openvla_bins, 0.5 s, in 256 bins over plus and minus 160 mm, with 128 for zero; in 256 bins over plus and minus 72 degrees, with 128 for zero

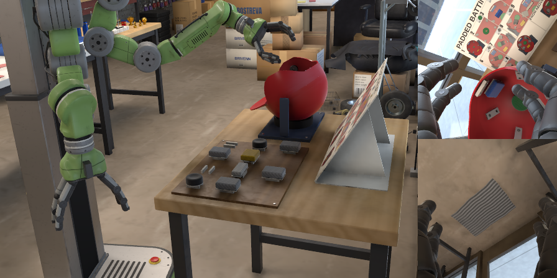R -260 160 1103, 6 93 36, 88 -22 42, 126, tips 18 -74 147, 18 74 147, -18 74 147, -18 -74 147. L 250 -305 1666, 79 53 -31, -55 84 2, 73, tips 18 44 147, 18 -45 147, -18 -44 146, -18 44 147. Base. Camera 629, -6 -93 -36

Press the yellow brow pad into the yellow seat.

128 128 128 128 128 128 255 128 128 128 128 128 128 128 128 128 128 128 128 105 155 73 171 162 124 147 128 128 128 128 128 128 128 128 128 128 128 128 128 128 128
